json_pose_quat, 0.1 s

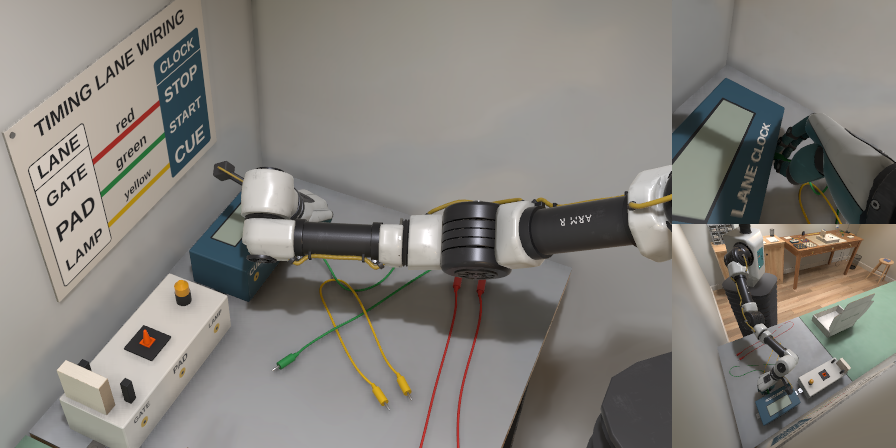R 358 -679 49, 6 -8 -100, -81 -59 0, 7, tips 13 35 124, 24 57 126, 6 57 125, -10 43 56, -22 42 51. Base. Camera 637 320 1052, -24 -69 -68, -94 33 1
{"arm": {"position": [0.358, -0.679, 0.049], "rotation": [0.020, 0.889, -0.455, 0.044], "gripper": 0.007, "thumb": [0.013, 0.035, 0.124], "index": [0.024, 0.057, 0.126], "middle": [0.006, 0.057, 0.125], "ring": [-0.010, 0.043, 0.056], "little": [-0.022, 0.042, 0.051]}, "base": [0.000, 0.000, 0.000]}

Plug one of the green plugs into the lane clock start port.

{"arm": {"position": [0.358, -0.679, 0.048], "rotation": [0.020, 0.890, -0.454, 0.045], "gripper": 0.015, "thumb": [0.012, 0.030, 0.124], "index": [0.024, 0.062, 0.126], "middle": [0.006, 0.062, 0.125], "little": [-0.021, 0.041, 0.051]}}
